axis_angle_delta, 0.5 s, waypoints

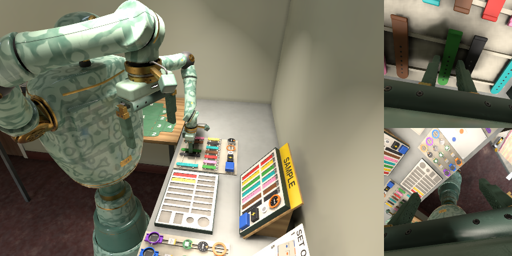R 463 -157 583, 3 0 -100, -10 -99 0, 110. L 174 423 29, 0 0 -100, 40 -92 0, 31. Base. Camera 790 -491 885, -46 70 -55, 83 55 -1

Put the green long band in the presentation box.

right position: 0.0 0.0 0.0
left position: 0.0 0.0 -0.1; gripper: 1.7
base: 0.0 0.0 0.0
